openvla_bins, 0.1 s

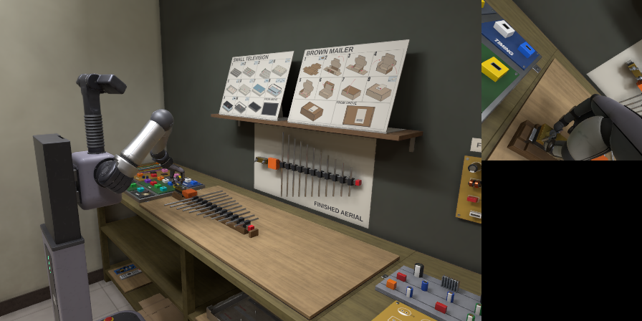R -317 118 1678, 0 98 22, 90 -9 42, 7, tips 12 25 104, 13 53 105, 6 36 62, -8 34 55. Base. Camera 572, 0 -98 -22

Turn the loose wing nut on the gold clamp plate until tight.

128 128 128 129 163 135 16 128 128 128 128 128 128 128 128 128 128 128 128 128 128 128
